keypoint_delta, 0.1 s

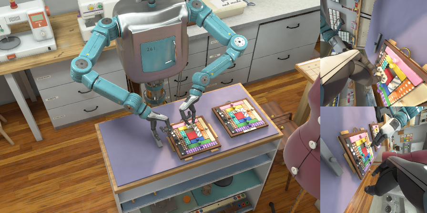R -22 1168 947, 20 81 -54, 94 0 34, 22, tips 15 21 125, 15 73 125, 6 43 74. L 111 1205 1064, 23 82 -52, 91 0 41, 4, tips 16 -32 125, 16 -58 126, 7 -44 65. Base. Camera 1293, -2 71 70, 100 3 0

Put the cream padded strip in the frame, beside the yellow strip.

R500500500496500499504500502t500500500i499500500m500500500 L497511502489500496496501502t500493498i501506498m500500501 B500500500
